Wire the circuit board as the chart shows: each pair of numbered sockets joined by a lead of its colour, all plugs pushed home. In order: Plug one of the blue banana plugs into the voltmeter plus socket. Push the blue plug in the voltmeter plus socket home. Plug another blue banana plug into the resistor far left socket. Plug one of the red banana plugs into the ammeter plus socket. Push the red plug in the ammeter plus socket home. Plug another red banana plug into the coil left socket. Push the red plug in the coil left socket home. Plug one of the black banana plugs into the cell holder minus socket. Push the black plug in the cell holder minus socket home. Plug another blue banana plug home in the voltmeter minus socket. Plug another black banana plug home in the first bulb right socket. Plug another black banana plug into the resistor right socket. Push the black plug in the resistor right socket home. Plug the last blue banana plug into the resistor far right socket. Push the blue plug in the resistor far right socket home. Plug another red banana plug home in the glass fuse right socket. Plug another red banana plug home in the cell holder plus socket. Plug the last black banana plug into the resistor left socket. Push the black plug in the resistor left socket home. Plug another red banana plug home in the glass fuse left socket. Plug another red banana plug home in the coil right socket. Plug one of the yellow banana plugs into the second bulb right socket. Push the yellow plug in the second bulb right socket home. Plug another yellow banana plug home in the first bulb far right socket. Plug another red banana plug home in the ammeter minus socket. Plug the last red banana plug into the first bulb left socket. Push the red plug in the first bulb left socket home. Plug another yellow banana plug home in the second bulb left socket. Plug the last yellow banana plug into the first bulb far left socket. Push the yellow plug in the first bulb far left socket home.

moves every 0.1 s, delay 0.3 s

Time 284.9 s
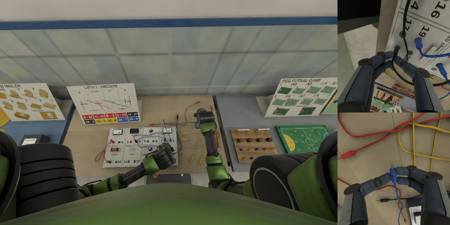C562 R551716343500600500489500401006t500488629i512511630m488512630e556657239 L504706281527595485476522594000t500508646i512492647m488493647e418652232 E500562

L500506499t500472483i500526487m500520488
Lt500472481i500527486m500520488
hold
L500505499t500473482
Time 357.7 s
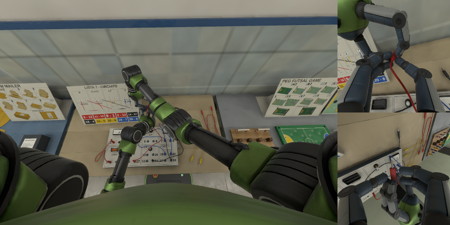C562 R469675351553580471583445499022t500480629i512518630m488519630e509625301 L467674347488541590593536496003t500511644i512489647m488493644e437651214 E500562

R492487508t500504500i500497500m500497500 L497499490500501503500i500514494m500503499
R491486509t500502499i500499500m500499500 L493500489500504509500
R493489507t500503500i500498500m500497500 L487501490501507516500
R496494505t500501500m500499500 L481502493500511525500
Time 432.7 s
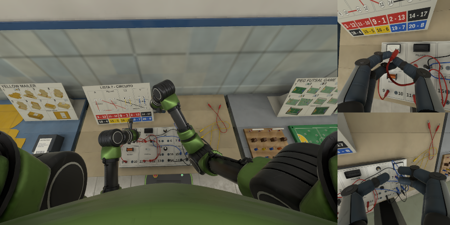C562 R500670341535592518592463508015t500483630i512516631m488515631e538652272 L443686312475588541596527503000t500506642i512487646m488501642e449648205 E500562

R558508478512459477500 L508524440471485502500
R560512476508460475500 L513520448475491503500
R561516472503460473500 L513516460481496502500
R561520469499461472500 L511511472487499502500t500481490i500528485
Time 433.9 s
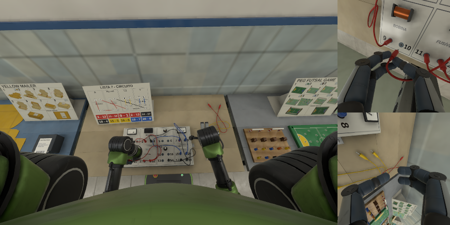C562 R553684317516570570482433572015t500483630i512516631m488515630e567650212 L444700276466591478591538517000t500506642i512487647m488501642e441645200 E500562

R519544468470464487500
R515545468468464489500
R512545470468465491500
R509543472468466493500
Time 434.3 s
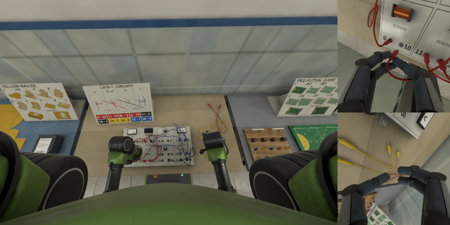C562 R561696306504586552440461570015t500483630i512516631m488515630e562647205 L444700276466591478591538517000t500506642i512487647m488501642e441645200 E500562

R506538477471471495500
R504530482476476496500
R502520488484484498500
R501512493491491499500
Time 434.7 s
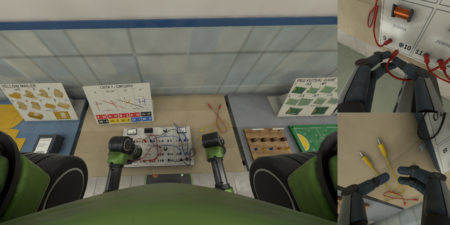C562 R565711296499598519413490549015t500483630i512516631m488515630e559649208 L444700276466591478591538517000t500506642i512487647m488501642e441645200 E500562

hold
hold
hold
hold
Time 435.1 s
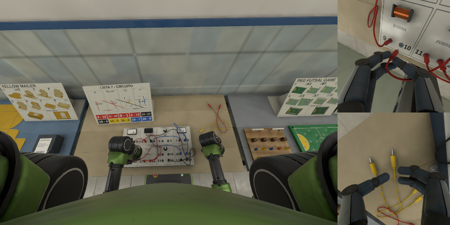C562 R566717291500600501406499533015t500483630i512516631m488515630e559650212 L444700276466591478591538517000t500506642i512487647m488501642e441645200 E500562

hold
hold
L499502501
hold
hold
L500501500
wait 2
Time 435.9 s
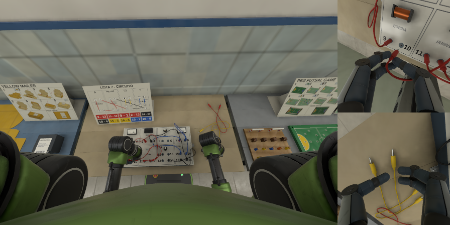C562 R566717291500600500406500533015t500483630i512516631m488515630e559651212 L444700276466591478591538517000t500505642i512487647m488501642e442645200 E500562

R499505498 L500503500
R498509496 L500507500
R496516493499501500500 L500511500501500500500
R495521492 L500515500
R496524493 L500516500
R497524494 L500515500
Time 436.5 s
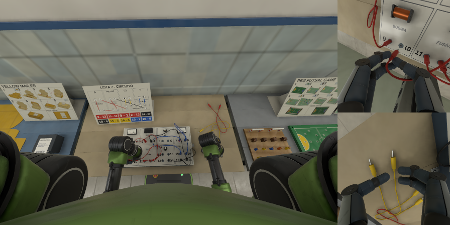C562 R566719290500600500406500533015t500483630i512516631m488515630e559650212 L444702277466591478591538517000t500505642i512487647m488501642e442645200 E500562

R498521497 L500514500
R499517499t500505499i500495499m500496500 L500513501
R500512500t500506499m500495500 L500514501
R500509500500500500500i500495500m500495500 L501514501
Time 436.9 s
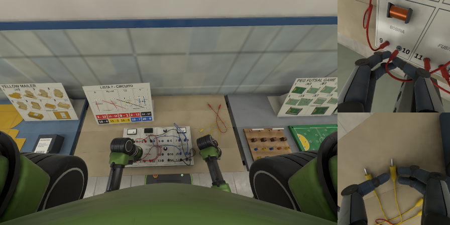C562 R564726288500600500406500534015t500483630i512516631m488515630e560650212 L444706277466591479591538517000t500505642i512487647m488501642e441645200 E500562

Rt500498501i500499500m500499500 L502514500i500526487
R499507500t500501500i500498499m500498499 L502512501
R500503499t500503498i500497498m500497498 L502509501
R500496499t500505498i500496498m500496498 L501508500t500482490i500528486m500511494
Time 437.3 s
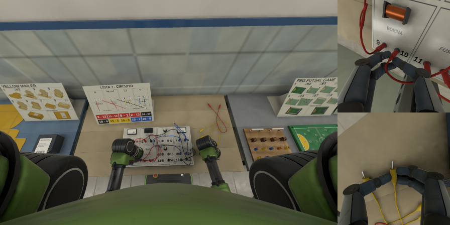C562 R564728289500600500406500534008t500488628i512513630m488512630e560651213 L444710277465591479591538517000t500505642i512486647m488501642e441645201 E500562

R500485499
R500473500t500504499
R500468500
R500469500
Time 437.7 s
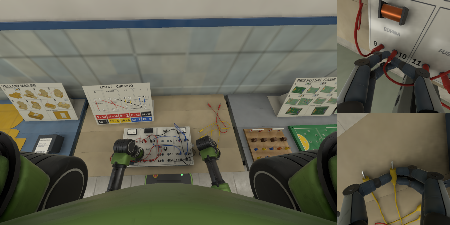C562 R564728288500600500406500534007t500488627i512512629m488512630e560650212 L445712277465591479591538517000t500503641i512485647m488500642e441645201 E500562

R499478500
R499487500
hold
R500499500
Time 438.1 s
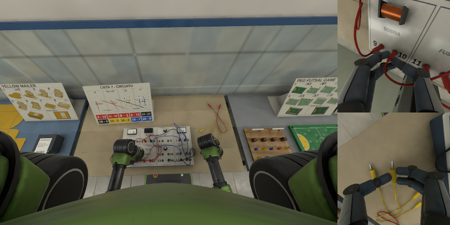C562 R564718288500600500406500534007t500488628i512512629m488511630e561650210 L445712277465591479591538518000t500503641i512485647m488500642e441645201 E500562

Lt500483490i500530485
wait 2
R500498502504505500500 L500503500t500491496i500516494m500506497
R500495505508510500500t500505497i500496499m500496499 L500502500t500499500i500501500m500501500
R499488508515518501500 L500501500t500501500i500499500m500499500
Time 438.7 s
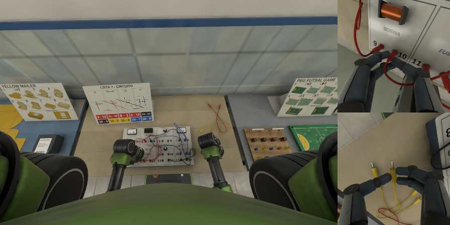C562 R564715288500600500406500534007t500488628i512512629m488511630e561650210 L445712277465591479591538518000t500503641i512485647m488500642e441645200 E500562

R498482512521526502500 Lt500502500i500498500m500498500
R498477516526532503500 Lt500503499i500497499m500497499
R497475519528536503500 L500499500t500506501i500497499m500491502
R497473523529538504500 L500493500t500508503i500498499m500489504
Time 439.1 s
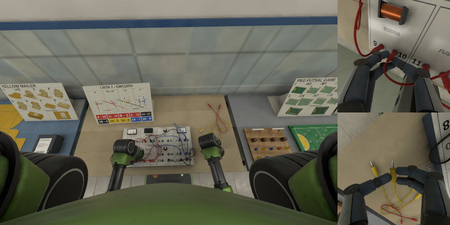C562 R564714289500600507409497542007t500488628i512512630m488511630e561649208 L445712277465591479591538517000t500505642i512483648m488499643e441645200 E500562

R497473525529540505500 L500486500t500509503i500501499m500489503
R498473527528541507500 L500476501t500507502i500502499m500492502
R498473527526541508500 L500467502t500507502i500501500m500493502
R498472528525542509500 L502462505501503500500m500495501
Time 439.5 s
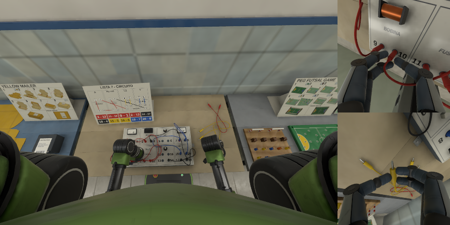C562 R563705296505593536431477569007t500488628i512512630m488511630e562646204 L445711277466591479591538517008t500511643i512480647m488491644e441645200 E500562

R498472529524542510500 L505462509503506499500
R498472531523542512500 L510468514507513498500
R498472532521542513500 L516473520511520496500
R497472533520543515500 L522478524514526494500
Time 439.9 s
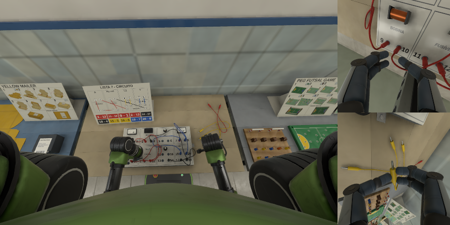C562 R563696305520580557470450581007t500488628i512512630m488511630e564647204 L445702278466592479591538517021t500519645i512481647m488482646e441645200 E500562

R497472533519543516500 L526481528516530493500
R496474532517543517500 L529482530518531493500
R496475532516543518500 L531482531519532492500
R496478531514543519500 L534481531520532492500
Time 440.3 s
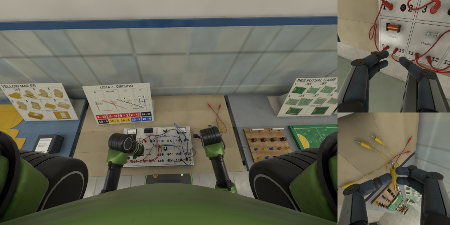C562 R562686316539569561516430569007t500488628i512512630m488511630e564650212 L449692284467594496594534503022t500520646i512481647m488481646e437646201 E500562

R496481529512543519500 L536480531520531492500
R496485527509543520500 L539479531521531492500
R496489525506544521500 L540477531522530492500
R495494523503544521500 L543476531523530492500
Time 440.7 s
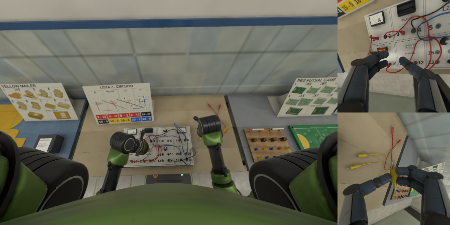C562 R561677326553568551557427538007t500488628i512512630m488511630e560655225 L459685294478594525593528475022t500520646i512481647m488481646e433646203 E500562

R494497521500544521500 L544475531523529492500
R491500519498544521500 L547475531523528492500
R488501518495544522500 L548477531522528492500
R484503516492544522500 L550480531522527492500
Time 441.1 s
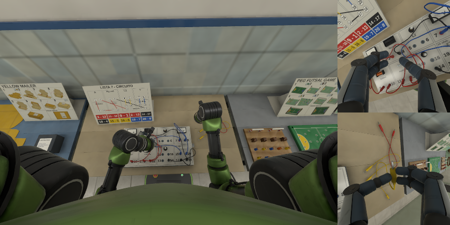C562 R560673334556577529581442497007t500488628i512512630m488511630e556657241 L473678305499586552582530452022t500520646i512481647m488481646e430647207 E500562

R481504515490543522500 L551483531521526492500
R478505513487542521500 L553488531520524492500
R476506511485541520500 L554492531519523493500
R477505509484537518500 L556496531517522493500
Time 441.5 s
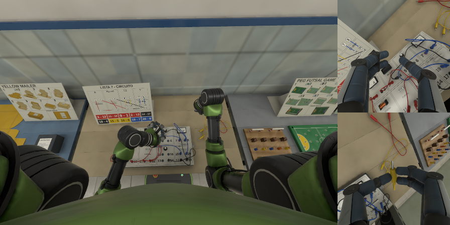C562 R556674340543590500582461458007t500488628i512512630m488511630e554657256 L489669316525569567567538436022t500520646i512481647m488481646e431651214 E500562

R479505507485532515500 L556499530515521493500
R484504504489523511500 L556502529513519493500
R490503501493514507500 L554504526511517493500
R495501500 L546510522508513495500
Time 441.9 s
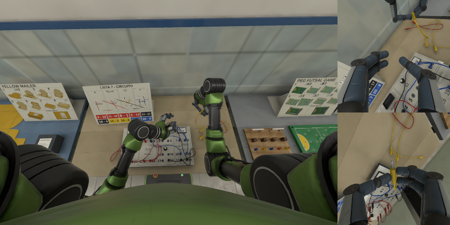C562 R548675343515594471563468429007t500488628i512512630m488511630e554655269 L507665326548551571553548430022t500520646i512481647m488481646e434654225 E500562

L536515516505509496500
L524519510
L514520505
L507515502501501499500
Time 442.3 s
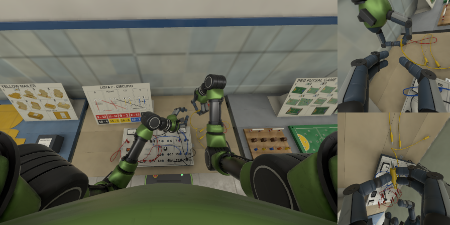C562 R544676344499592460551466421007t500488628i512512630m488511630e555653273 L523666335564539566543553427022t500520646i512481647m488481646e440657238 E500562

hold
L500504500
hold
hold
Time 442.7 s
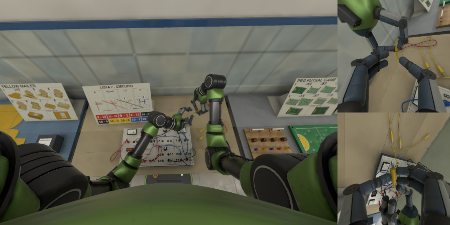C562 R543676344498591459550466421007t500488628i512512630m488512630e555653273 L531672338569535564540555426022t500520646i512481647m488481646e442657243 E500562

L500501499
hold
hold
hold
hold
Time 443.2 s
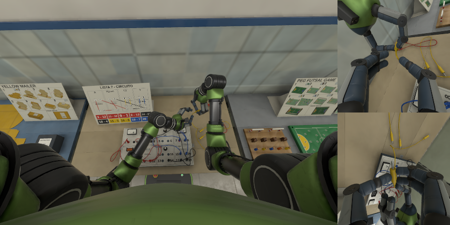C562 R543676344498591459550466421007t500488628i512512630m488512630e555653273 L531673339569535564540555427022t500520646i512481647m488481646e442657242 E500562

R500501498
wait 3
R499500499t500505498m500495497 L504502500
L508503502
L514505505
L518506508t500495500i500505500m500504500
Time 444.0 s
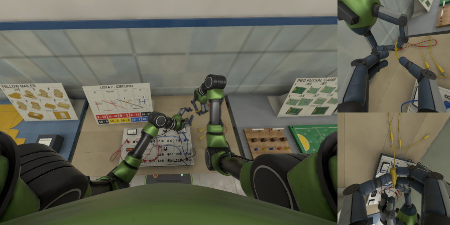C562 R543676343498591459550466421007t500488628i512512630m488512630e555654273 L531673339569535564540555427023t500520646i512481647m488481646e442657243 E500562

L518506508
L515505507t500494500i500506500m500504500
L510503504501499500500t500495500i500505500m500504500
Lm500504500
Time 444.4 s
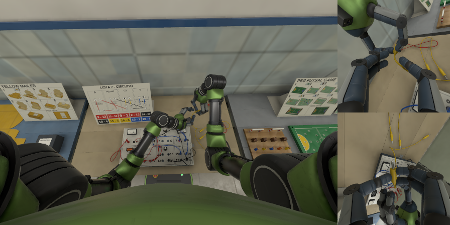C562 R543676343498591459550466421007t500488628i512512630m488511630e555654273 L535674340569534564540555427021t500519646i512482647m488481646e444657245 E500562

Lt500497499i500502499m500501500
Lt500492496i500506497m500504498
L501501500t500488494i500510496m500508497
R499500499500500500500t500504498i500497499m500497499 Lm500507497
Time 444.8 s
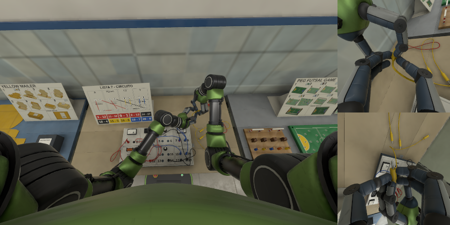C562 R543676343498591459550466421007t500488628i512512630m488511630e555654273 L539675342568534564541555427009t500513646i512487647m488487646e446657248 E500562

Rt500501499i500499499m500499500 L501501500t500488494i500514495m500507497
Rt500499500i500501500m500501501 Lm500505498
R500500499500500500500t500498500i500502500m500503501 Lt500489495
Rt500497499i500504500m500504500 Lt500490496i500515494m500501500
